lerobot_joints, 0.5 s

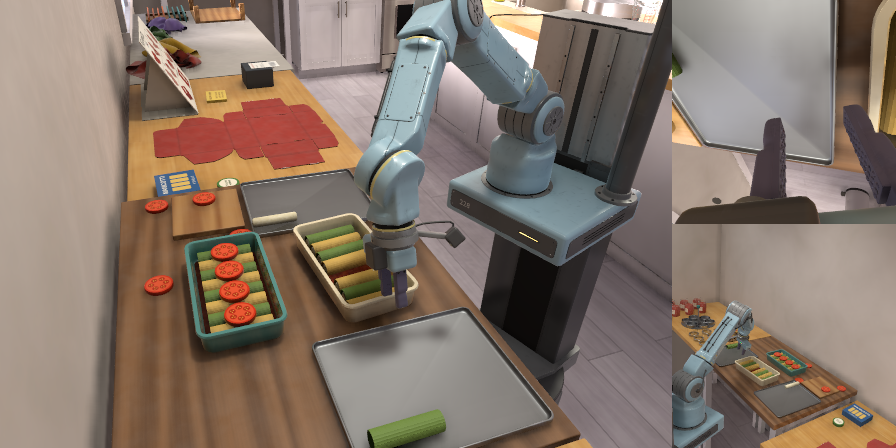R joints 1 48 27 84 -20 49 24, 646 204 90, 9 28 -96, -26 -92 -30, 40. Torso joints 555. Camera 1093 632 616, -51 -67 -54, -79 61 0
{"j1.pos": 1.2, "j2.pos": 47.5, "j3.pos": 26.8, "j4.pos": 84.2, "j5.pos": -20.3, "j6.pos": 49.0, "j7.pos": 24.2, "grip.pos": 56, "t1.pos": 554.9}

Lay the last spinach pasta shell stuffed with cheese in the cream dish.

{"j1.pos": -20.2, "j2.pos": 56.2, "j3.pos": 12.8, "j4.pos": 62.9, "j5.pos": -28.7, "j6.pos": 55.6, "j7.pos": 38.3, "grip.pos": 56, "t1.pos": 554.9}
